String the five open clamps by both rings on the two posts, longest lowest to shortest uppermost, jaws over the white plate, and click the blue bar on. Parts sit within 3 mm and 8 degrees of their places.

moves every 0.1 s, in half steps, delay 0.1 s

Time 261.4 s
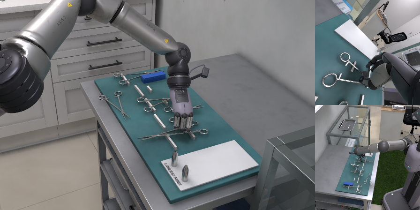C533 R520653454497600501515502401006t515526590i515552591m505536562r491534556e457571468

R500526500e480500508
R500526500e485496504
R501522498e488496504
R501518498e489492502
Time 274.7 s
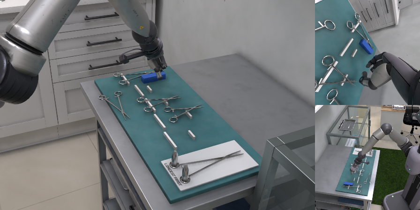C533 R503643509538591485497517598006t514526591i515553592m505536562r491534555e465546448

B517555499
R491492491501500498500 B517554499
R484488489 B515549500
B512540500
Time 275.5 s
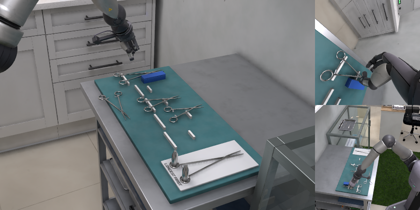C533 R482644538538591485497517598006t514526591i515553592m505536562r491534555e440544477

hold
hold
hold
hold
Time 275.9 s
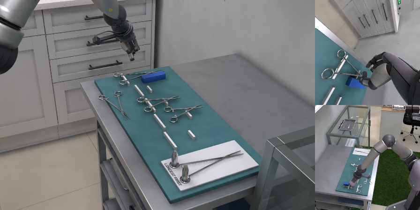C533 R482644538538591485497517598006t514526591i515553592m505536562r491534555e440544477

hold
hold
hold
R498510496
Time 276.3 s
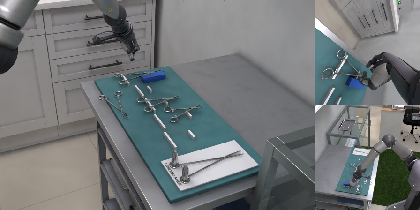C533 R482644538538591485497517598006t514526591i515553592m505536562r491534555e440544477

R498520496
R497538498
R498548499
R500548497
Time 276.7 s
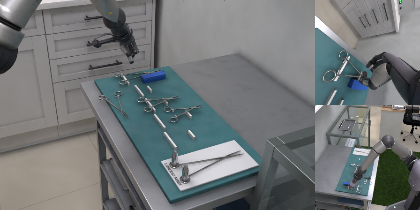C533 R481647538538591485497517598006t514526591i515553592m505536562r491534555e441545478

R500538497
hold
hold
hold
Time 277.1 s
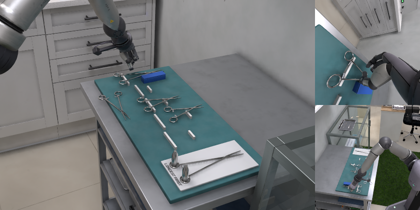C533 R481653538538591485497517598006t514526591i515553592m505536562r491534555e445549479

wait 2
R502502494
hold
R501500491
hold
R502500494
hold
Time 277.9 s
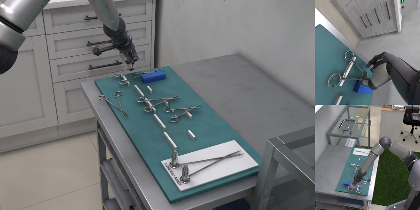C533 R481653538538591485497517598006t514526591i515553592m505536562r491534555e445549479

hold
R502512497
R504520498
R504526498
R505524496
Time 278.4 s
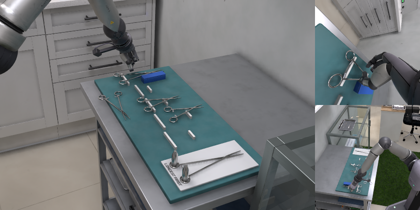C533 R481654538538591485497517598006t514526591i515553592m505536562r491534555e446550479

R503522495
R501516496
R501514496
hold
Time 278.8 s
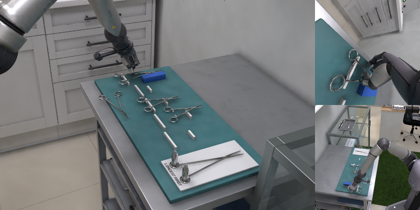C533 R482658538538591485497517598006t514526591i515553592m505536562r491534555e448553480

hold
R501502496
Rt500504500i500496500
Rt500505500i500495500
Ri500495500
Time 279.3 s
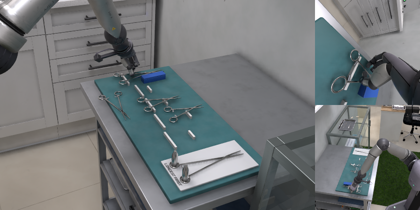C533 R482659538538591485497517598005t514527591i515552592m505536562r491534555e449554480

Ri501495500
Rt501503500i501495500
Ri501495500
Rt500499499i500499499
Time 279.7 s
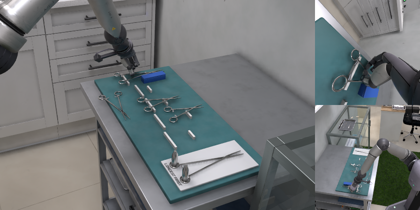C533 R482659538538591485497517598000t514531591i516546592m505536562r491534555e449554480

Rt501505496i501494495m500500499r500500499
Rt502512493i502489492m500500497r500500497
Rt502516490i503486489
Ri503486490m500500497
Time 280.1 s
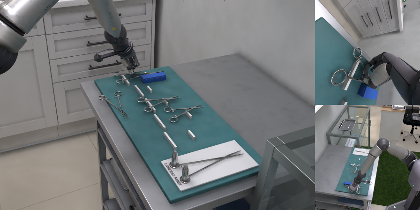C533 R482659538538591485497517598000t515532590i516544591m505536561r491534554e449554480

Rt502515491i503485489m500500497r500500498
Rr500500498
R501500496i503486490m500500497r500500498
R501498496
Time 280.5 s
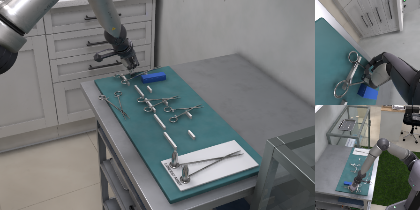C533 R482659538538591485497517598000t513534589i516543591m505536557r491534551e449554480

R502486494m500500497r500501498
R503472492
R507454480
R512438465t505514492m500501499r500501498
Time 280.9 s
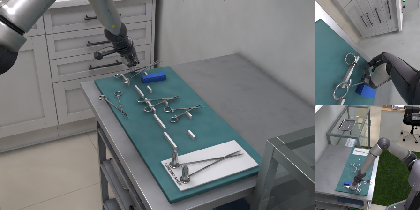C533 R482656538538591485497517598000t513534589i516543591m505536554r491535549e448552479

R524436441
R534448416499502502500
R545466395
R551484382499502504500
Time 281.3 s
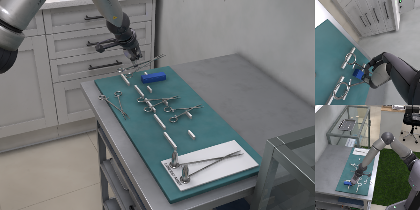C533 R486646528538591485497517598000t513534589i516543591m505537553r491536547e446545471

R553494376498504506500
R552500373498504506500
R551502372498504506500
R552502370498504506500
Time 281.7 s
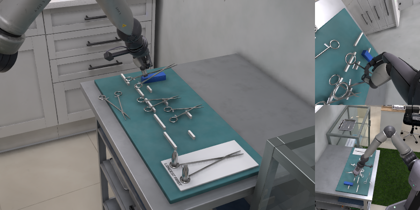C533 R493644510535592484498518598000t513534589i516543591m505537553r491536547e451543453

R554502371498504506500
R554502371499504504500e508512433
R552502373499504504500e505514440
R552502373499504504500e503516443
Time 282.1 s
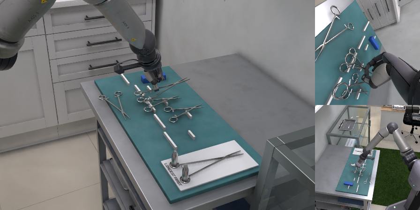C533 R503645487531594483500518598000t513534589i516543591m505537553r491536547e454545436

R554502371498502506500e503518451
R554502371498502506500e504516466
R554502371500504507500e506512485
R552502373e508512496
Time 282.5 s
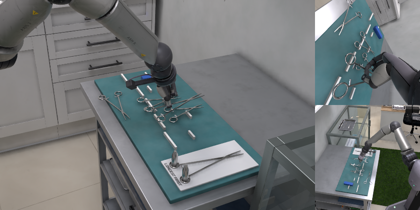C533 R511645468528594483500518598000t513534589i516543591m505537553r491536547e454548424

R552502373499504504500e513514502
R551502372498504506500e519518511
R550502374498504506500e527522521
R551502379498504506500e534528529
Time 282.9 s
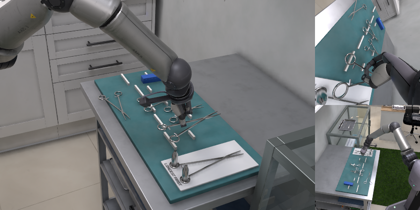C533 R520645444524595482502518598000t513534589i516543591m505537553r491536547e455551422

R544502396e533530530
R532502423500502503500e528526530
R520502451e520518524
R511502474
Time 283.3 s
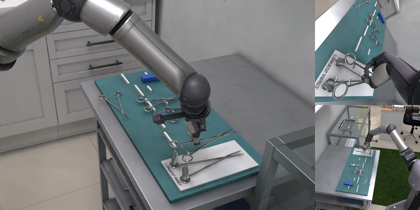C533 R527645428521596482503518598000t513534589i516543591m505537553r491536547e461557425

hold
hold
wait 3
Rt506514492
R501502498
